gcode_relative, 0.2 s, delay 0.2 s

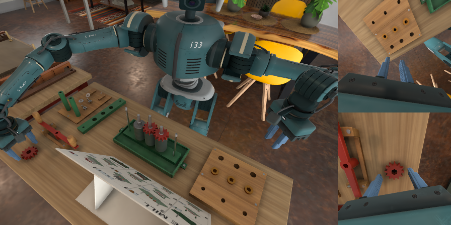R 579 -442 838, 1 -1 -100, 100 8 0, 70. L 306 385 1029, 1 0 -100, -82 -58 -1, 27. Base. Camera 740 201 1475, -66 -24 -72, -38 92 5

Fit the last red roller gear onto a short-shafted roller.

T1 G91 G1 X0.1 Y-0.1 Z-5.1 A-0.2 B0.5 C0.5 S70.0
